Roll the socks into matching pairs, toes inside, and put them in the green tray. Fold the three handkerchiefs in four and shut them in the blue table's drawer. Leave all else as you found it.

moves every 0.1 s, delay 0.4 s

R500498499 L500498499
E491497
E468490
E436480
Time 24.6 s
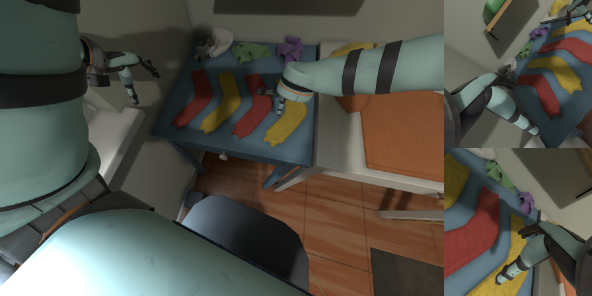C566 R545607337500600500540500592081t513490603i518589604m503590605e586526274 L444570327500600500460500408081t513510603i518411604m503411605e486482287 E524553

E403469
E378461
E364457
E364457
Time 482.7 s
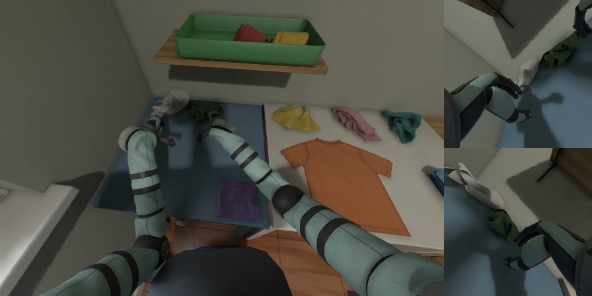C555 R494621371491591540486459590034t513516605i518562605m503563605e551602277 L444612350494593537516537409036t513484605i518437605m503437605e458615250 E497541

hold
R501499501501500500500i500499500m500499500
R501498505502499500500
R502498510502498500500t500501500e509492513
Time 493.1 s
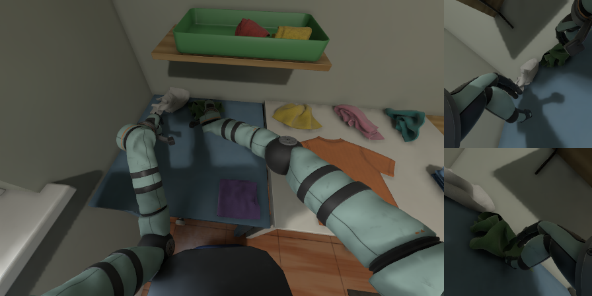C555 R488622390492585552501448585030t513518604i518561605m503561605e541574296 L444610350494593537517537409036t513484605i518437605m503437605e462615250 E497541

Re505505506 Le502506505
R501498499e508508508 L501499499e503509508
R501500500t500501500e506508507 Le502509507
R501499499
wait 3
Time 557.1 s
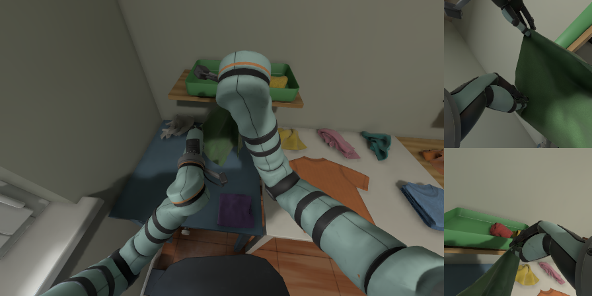C549 R515551348482580557560463571000t514540601i520545605m504544604e544589295 L486581334498557582508582443000t512466605i519460605m503461605e440621254 E497541

R512518490494491497500 L492498504486503497500e502493516
R512519490494491496500m500495498 L492499504485503497500e504492516
R510519491494492496500 L493498504485503497500e505491516
R508519492494492496500 L494497504486503497500e504491516
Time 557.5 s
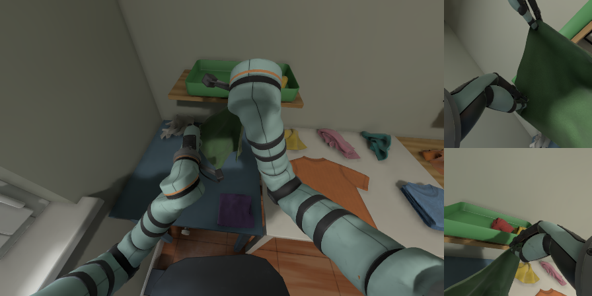C549 R519556345480584551553465578000t514540601i520545605m504544604e548595293 L484581336502568574508573433000t512466605i519460605m503461605e439619259 E497541

R506518492495492495500 L495498504487503496500e503491516
R505520493495492495500 L495498505487503496500e504490516
R505522493495491495500 L495497505487504496500e505489517
R504521493496491495500 L497497504487504497500e503488516
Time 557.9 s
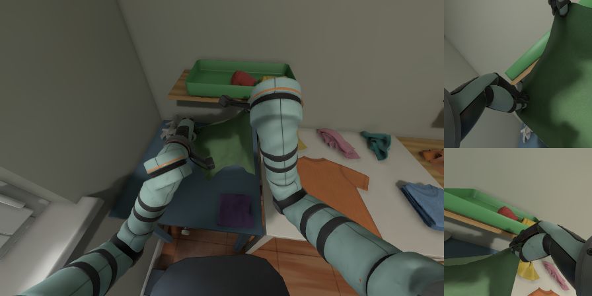C549 R523566341478589541540470587000t514540601i520545605m504545604e552601288 L480582338508582557508556418000t512466605i519460605m503461605e440615265 E497541

R504519494497492495500 L497498504488503497500e501488515
R503515495497494497500 L498497503491502497500e499490512
R501510496498496498500 L498498502494502498500
R500503498 Le498496505
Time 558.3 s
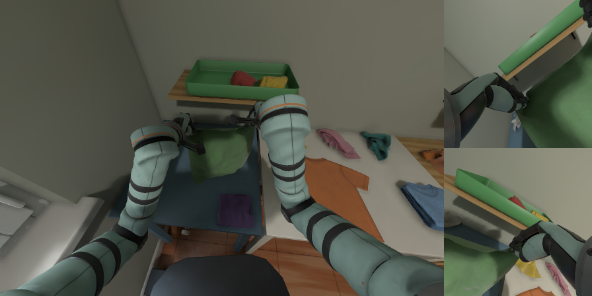C549 R525574338480592533528473592000t514540601i520545605m504545604e558605285 L479582339515590541506540409000t512466605i519459605m503461605e442612271 E497541

L499498499499500500500
hold
R500498498
hold
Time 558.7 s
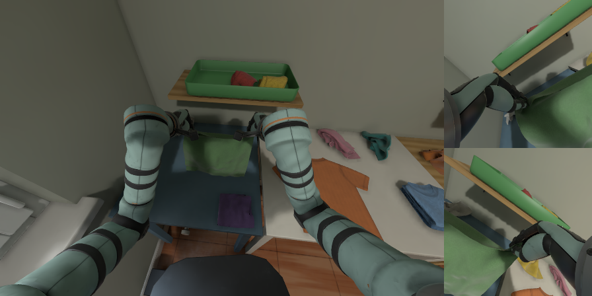C549 R526582336483595527517475595000t514540601i520545605m504545604e567607283 L478582341521594526503526404000t512465605i519459605m503460605e442608276 E497541

hold
hold
hold
hold
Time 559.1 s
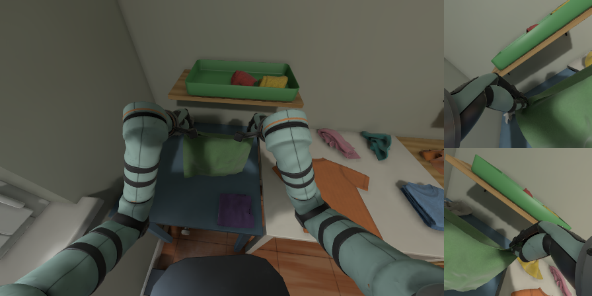C549 R526582336483595527517476595000t514540601i520545605m504545604e567607282 L478582341521594526503526403000t512465605i519459605m503460605e442608276 E497541

hold
hold
hold
hold
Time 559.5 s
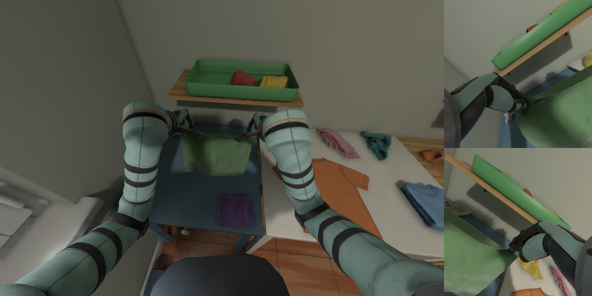C549 R526582336483595527517476595000t514540601i520545605m504545604e567607282 L478582341521594526503526403000t512465605i519459605m503460605e442608276 E497541

hold
hold
hold
hold
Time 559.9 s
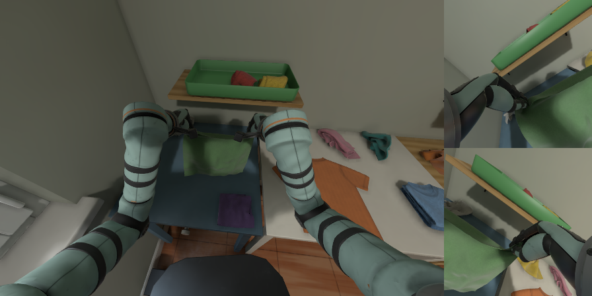C549 R526582336483595527517476595000t514540601i520545605m504545604e567607282 L478582341521594526503526403000t512465605i519459605m503460605e442608276 E497541

hold
hold
hold
hold
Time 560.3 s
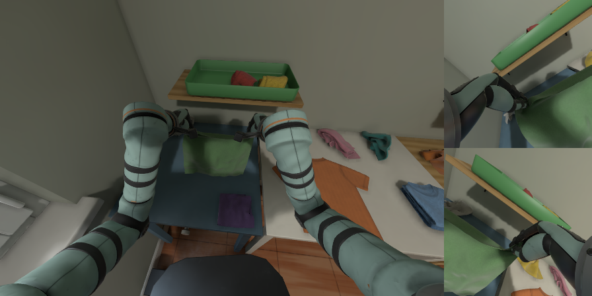C549 R526582336483595527517476595000t514540601i520545605m504545604e567607282 L478582341521594526503526403000t512465605i519459605m503460605e442608276 E497541

hold
hold
hold
hold
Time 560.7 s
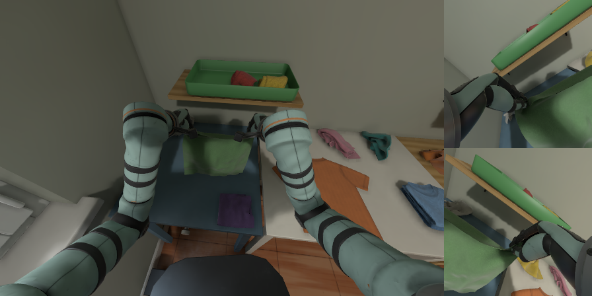C549 R526582336483595527517476595000t514540601i520545605m504545604e567607282 L478582341521594526503526403000t512465605i519459605m503460605e442608276 E497541

hold
R501506498501499501500 L499506500501500499500e483501498
R501513497502499503500 L498513501501500498500e470502494
R502517498502499504500 L498517501501501497500e473504490
R502518499502498504500 L498519501502501497500
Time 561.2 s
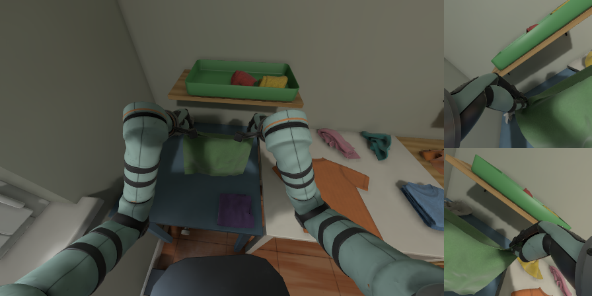C549 R526582336483595527517476595000t514540601i520545605m504545604e567607282 L478582341521594526503526403000t512465605i519459605m503460605e442608276 E497541

R502518501503498504500 L499519503502501497500
R501517503504499504500 L500517504501501497500
R501516506503499503500 L500515506502501497500
R502514509503499503500 L500514508
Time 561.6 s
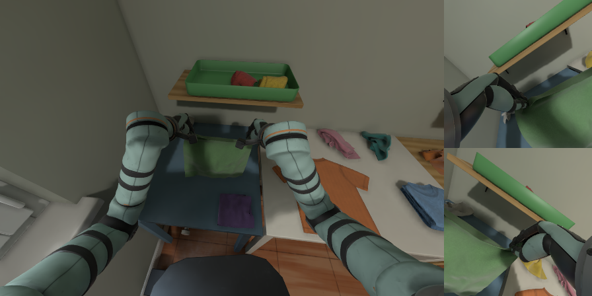C549 R527589336479593529517474595000t514540601i520545605m504545604e579609278 L477588342523593528504527404000t512465605i519459605m503460605e432610272 E497541

R502512512503499503500 L501512511502500498500
R503511513502499502500 L502511513502501498500
R503510514502499502500 L502510514502501498500
R502510515502499502500 L501509515
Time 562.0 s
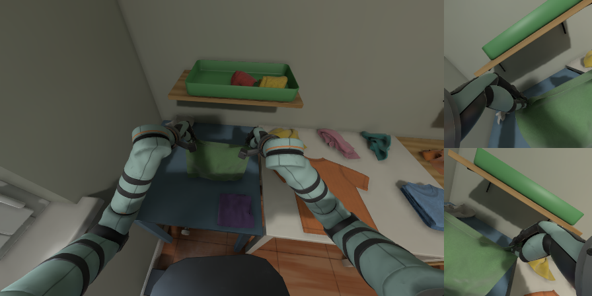C549 R527596339474591533516470594000t514540601i520545605m504545604e588609273 L477596345528591530503530405000t512465605i519459605m503460605e428612268 E497541

R502510514502499502500e509495501 L501509514502500499500
R502510514503499502500e509495500 L501509513503500498500
R502509514503499502500 L502509513503501498500
R502509513503500502500 L502509514
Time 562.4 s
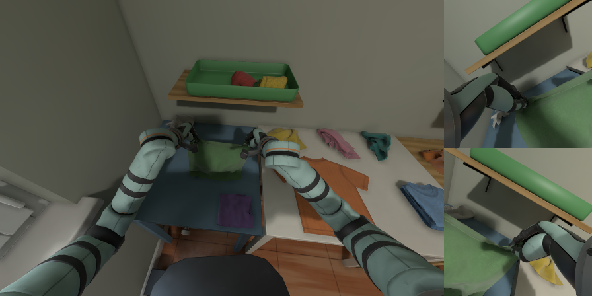C549 R528602345470589536516468593000t514540601i520545605m504545604e592608272 L478602351530590531503532405000t512465605i519460605m503460605e426612268 E497541

R502509514502500502500 L501509514502500499500
R502509514502499502500 L501509514503500498500
R502509515502499501500 L502509515
R502509515502500500500 L502509515502500500500
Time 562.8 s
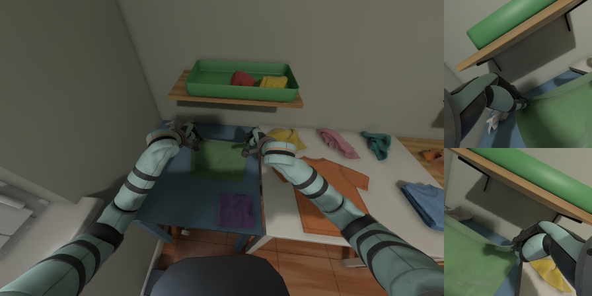C549 R529607352467586538516465592000t514540601i520545605m504545604e595607272 L479607358532589534503535406000t512465605i519460605m503460605e426611269 E497541

R502510517502500500500 L502510517502500500500
R503511518502500500500 L502510518502500500500
R503510518502500500500 L502510518502500500500
R502508517502500500500e497495509 L502509517502500500500
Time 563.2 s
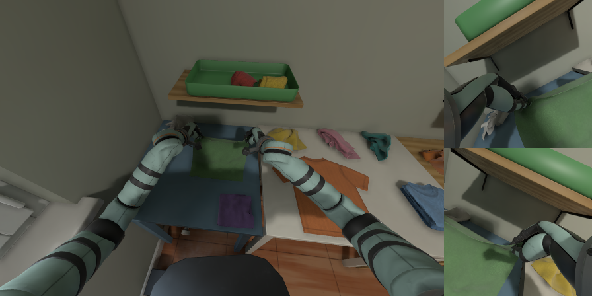C549 R530612359466585540516463591000t514540601i520545605m504545604e595606273 L480611365533587536504537407000t512465605i519460605m503460605e427610271 E497541

R501506513502500499500 L501506513
R501504508 L501503508501500500500
hold
L500499499
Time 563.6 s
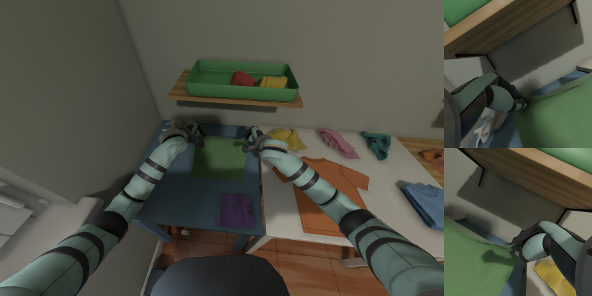C549 R531617367465584542516461591000t513540601i520545605m504545604e593604276 L481617373533586538503539408000t512465605i519460605m503460605e429607274 E497541

R500498499
hold
hold
hold
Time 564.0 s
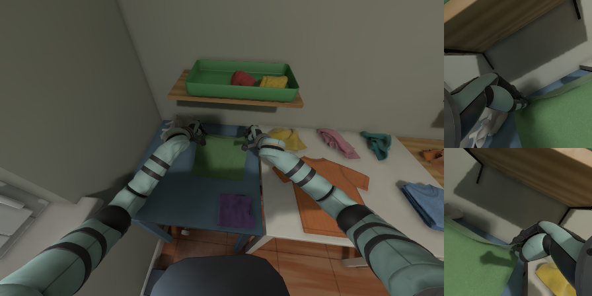C549 R531619371466583544516459590000t513540601i520545605m504545604e593604276 L481619376533586539503540409000t512465605i519460605m503460605e430606276 E497541

Le505502499
L500498499e517508495
L500498499e526511492
Le529510491
Le523506494
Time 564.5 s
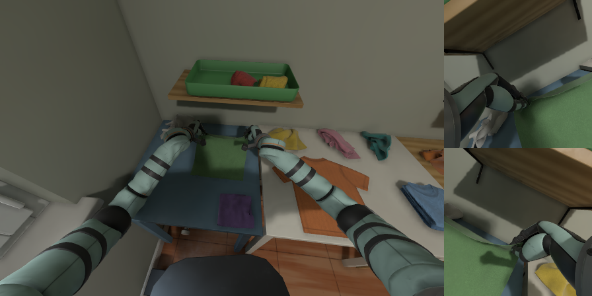C549 R531619371466583544516459590000t513540601i520545605m504545604e593604277 L481619377533586539503540409000t512465605i519460605m503460605e431607275 E497541

hold
hold
hold
hold
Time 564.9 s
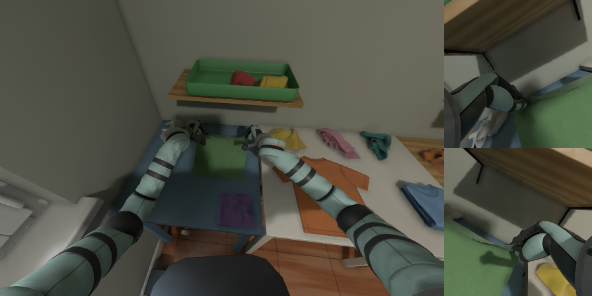C549 R531619371466583544516459590000t513540601i520545605m504545604e593604277 L481618377533586539503540408000t512465605i519460605m503460605e440610272 E497541

hold
R499500495 L498500495501500500500
R498501490501501500500 L497501491e493504494
R497503485502501499500 L497503485502499501500e488506491
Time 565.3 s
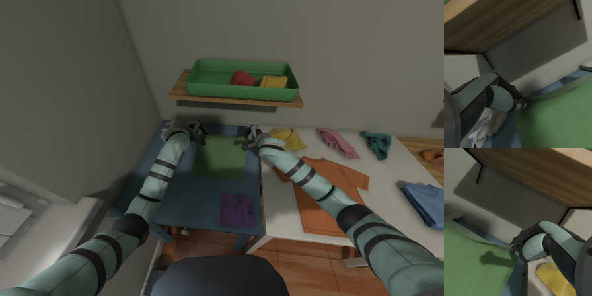C549 R531619371466583544516459590000t513540601i520545605m504545604e593604277 L482618377533586539503540409000t512465605i519460605m503460605e442611272 E497541

R496505481502500498500 L496505481502499502500e484507487
R495506479501500498500 L495506479502499502500e483507486
R495506479501501498500 L496507479e483506486
R496507481501501498500 L497507481501500501500e484505488
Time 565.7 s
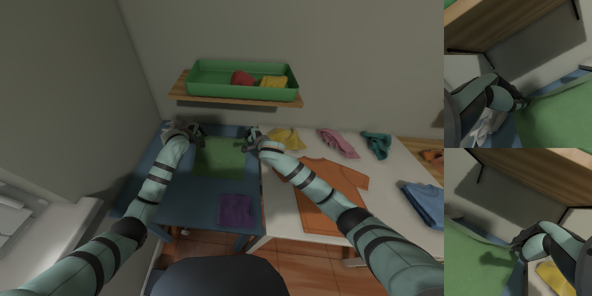C549 R531620367467583545516458589000t513540601i520545605m504545604e593606274 L481620373532585541504542409000t512465605i519460605m503460605e439613268 E497541

R496507483501501498500 L497507483501500501500e489505488
R496507484 L496507484501499501500e494506486
R496507484501500499500 L497507484501499501500
R497507484502500499500 L497508484501500502500
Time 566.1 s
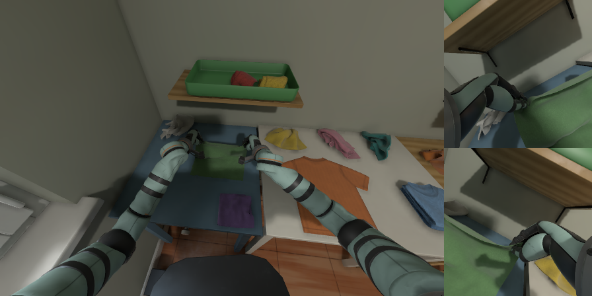C549 R529624359470583547516456588000t513540601i520545605m504545604e592611268 L479623365529585543504544410000t512465605i519460605m503460605e432616262 E497541

R497509484502501499500 L497508484501500502500
R496509485501501498500 L497509485501500501500
R496509485 L497510485501500500500
R497511484501500499500e500504489 L497511484
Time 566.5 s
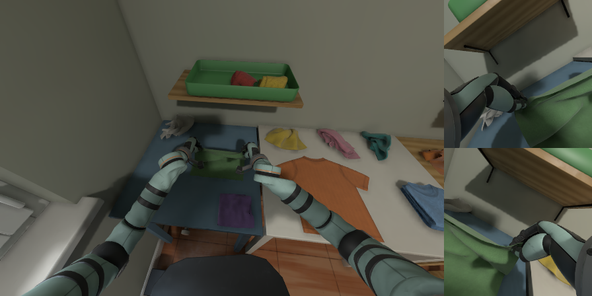C549 R527627352472583548516454587000t513540601i520545605m504545604e592614262 L477627358527585545503546411000t512465605i519460605m503460605e430619255 E497541

R497513483501501498500e499505488 L497512483501500500500
R497513484 L497513484
R497512484500501498500 L497513485501500500500
R497509488 L498510488
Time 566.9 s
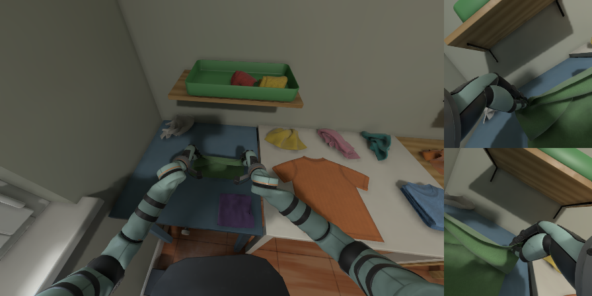C549 R526632347474583550516453587000t513540601i520545605m504545604e590617257 L476631352527585546503547412000t512465605i519460605m503460605e430621250 E497541

R498506492 L498507491
R500503496
R500501498
hold
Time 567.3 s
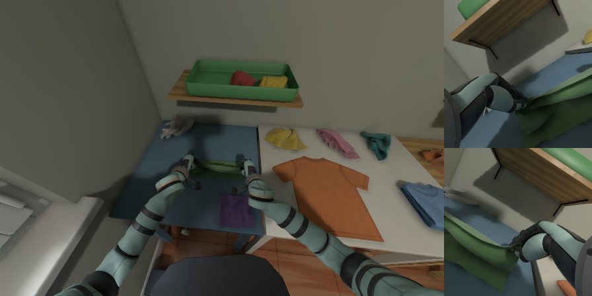C549 R525638340477583551515452586000t513540601i520545605m504545604e589619250 L475638346526584547503548412000t512465605i519460605m503460605e429624241 E497541

hold
R500498499 L500498499501500500500
hold
L500499499
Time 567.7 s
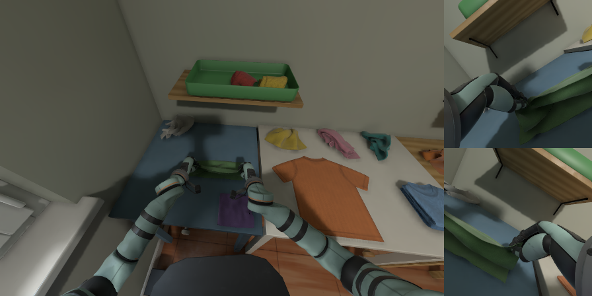C549 R524639339477583550515452586000t513540601i520545605m504545604e589620249 L475639345526584547503548412000t512465605i519460605m503460605e428624239 E497541

hold
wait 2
R500493502 L500493501500499500500
R500487505 L501487504499498501500
R501482508 L501482508499497502500
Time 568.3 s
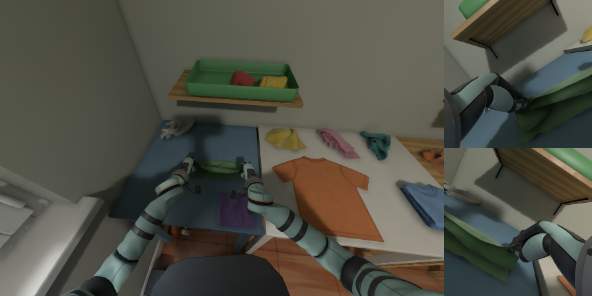C549 R525639339477583550515452586000t513540601i520545605m504545604e589620249 L475639345526584548503549413000t512465605i519460605m503460605e429624239 E497541

R502478510499500500500 L502478510499497502500e502496518
R502480512 L502480511499497502500e496493523
R501483513499500500500 L502483513499498501500
R502485514e500493517 L502485515499499501500
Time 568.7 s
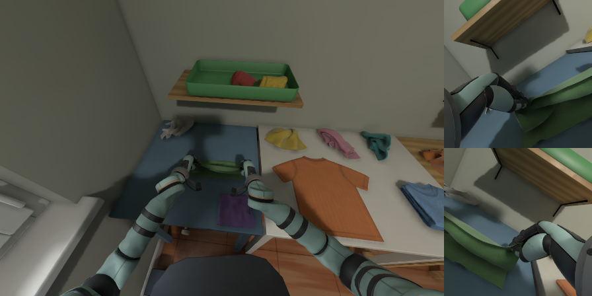C549 R525635341477583550515452586000t513540601i520545605m504545604e589619252 L475635347524585547505548412000t512465605i519460605m503460605e431624242 E497541

R502487515499500500500e501492518 L502486516499499502500
R503489517 L502488517498499502500
R503490518499500500500 L502490517e500490524
R502493518498500501500 L502493518499500501500e494487524
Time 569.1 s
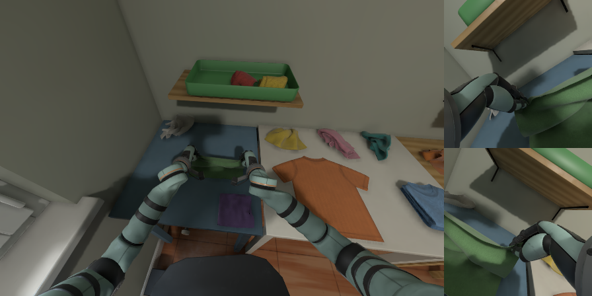C549 R525628347477584549515454587000t513540601i520545605m504545604e589617258 L476628353521586546507546411000t512465605i519460605m503461605e431621251 E497541

R502496518 L502496518e497488522
R502498518 L502498518499499500500e501490519
R502500518499500500500 L501500518e503491517
R503501518 L501501518
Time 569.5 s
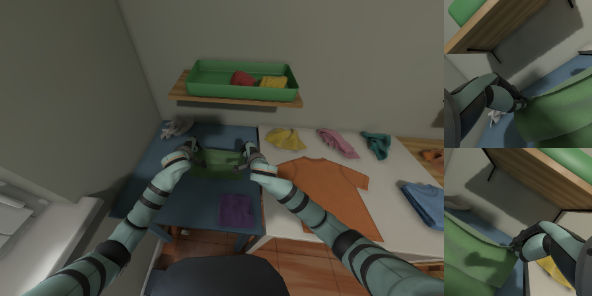C549 R526624354476585547516455588000t514540601i520545605m504545604e588615264 L477624360519587545506544411000t512465605i519460605m503460605e432618258 E497541

R502503518 L502503518500500500500
R502504517 L502504517
R502505517500500500500 L502504517
R502508517 L502507517500500500500
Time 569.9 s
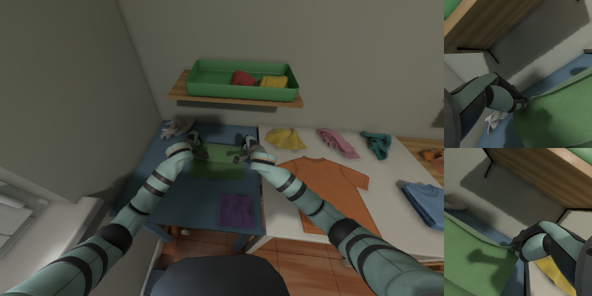C549 R527625364476586545516457589000t514540601i520545605m504545604e587611271 L478625369518588543507543410000t512465605i519460605m503460605e432613268 E497541

R502510517 L502510517
R502512516 L502513516e503486516
R502514515 L502514515e501485517
R502511512 L500511512
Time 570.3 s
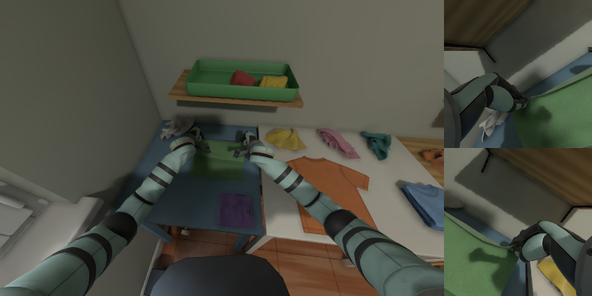C549 R528628372476586545516458589000t514540601i520545605m504545604e585608276 L479628377518588543507542410000t512465605i519460605m503461605e435609274 E497541

R501507507 L500507507
R500502502 L501502503
R500499500
R500498499
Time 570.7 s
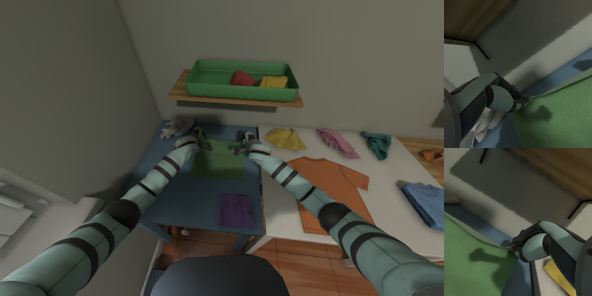C549 R529635379476586545516458589000t514540601i520545605m504545604e582607279 L480634384518589543507542410000t512465605i519460605m503461605e437604280 E497541

hold
hold
hold
L499498499
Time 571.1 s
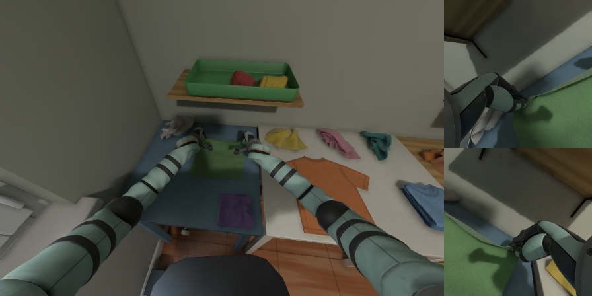C549 R529636380476586545516457589000t514540601i520545605m504545604e581606280 L480635386518588543507543410000t512465605i519460605m503461605e437603280 E497541

hold
L499498499
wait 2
R500499496 L499499495
R499499492501500500500 L498499490501500500500
R498499487502500499500e503504493 L498499485502500500500
R498500484502500499500e504505491 L498500482502500500500
R498500484502500500500 L498500481502500500500
